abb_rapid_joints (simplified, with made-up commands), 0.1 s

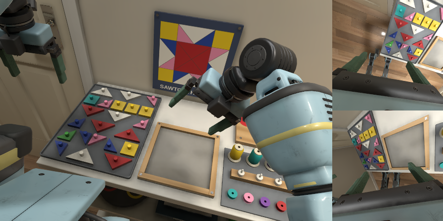R joints 84 90 -29 108 122 -93 33, 411 -417 197, 12 48 -87, -12 -86 -50, 110. L joints 148 8 -85 91 115 -97 86, 431 -32 242, 0 0 -100, 0 -100 0, 110. Torso joints 322. Camera 29 -382 579, 71 6 -70, 14 -99 6
T_ROB_R: MoveAbsJ [83.6,90.0,-29.2,108.0,121.7,-92.8,33.4], v10, fine, tool0;
T_ROB_R: g_MoveTo 110.0;
T_ROB_L: MoveAbsJ [147.6,7.8,-85.2,90.6,114.9,-97.4,85.5], v10, fine, tool0;
T_ROB_L: g_MoveTo 110.0;
Set_torso [322.0];

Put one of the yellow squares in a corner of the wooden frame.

T_ROB_R: MoveAbsJ [89.6,81.1,-37.6,105.1,117.5,-91.3,35.4], v400, fine, tool0;
T_ROB_L: MoveAbsJ [147.3,7.9,-85.3,90.8,114.8,-97.2,85.6], v20, fine, tool0;
Set_torso [324.0];
